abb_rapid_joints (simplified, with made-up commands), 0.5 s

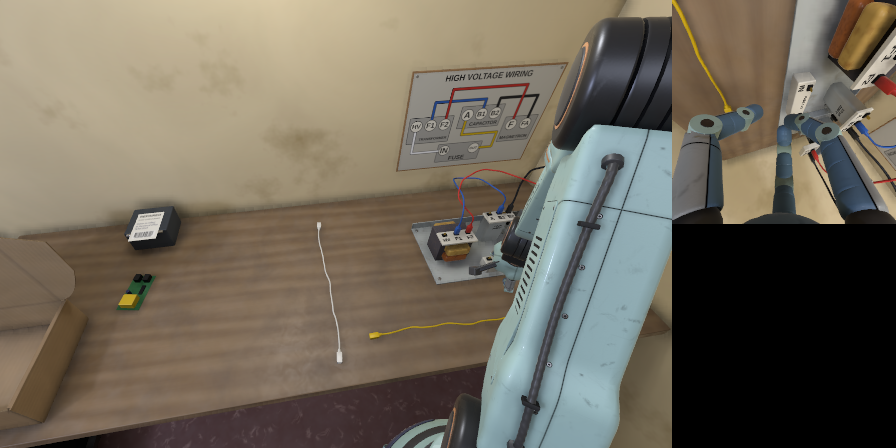R joints 61 26 131 7 -12 -14, 195 -453 118, 15 -52 -84, 57 -65 50, 19, tips 0 -35 146, 8 4 147, -7 5 147. Torso joints 289. Base. Head -33 45. Camera 39 165 742, 59 -39 -71, -55 -83 0
MoveAbsJ [61.3,26.1,131.0,6.7,-12.4,-14.3], v10, fine, tool0;
g_MoveTo 19.0;
Set_thumb [0.0,-35.3,146.5];
Set_index [7.5,4.3,147.2];
Set_middle [-7.3,4.6,147.3];
Set_torso [288.7];
Set_base [0.0,0.0,0.0];
Set_head [-33.5,45.2];

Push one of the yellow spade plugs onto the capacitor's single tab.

MoveAbsJ [68.7,31.1,120.8,6.6,5.9,-32.8], v150, fine, tool0;
g_MoveTo 18.4;
Set_index [7.1,4.4,147.0];
Set_middle [-6.6,4.4,146.9];
Set_head [-33.4,45.2];
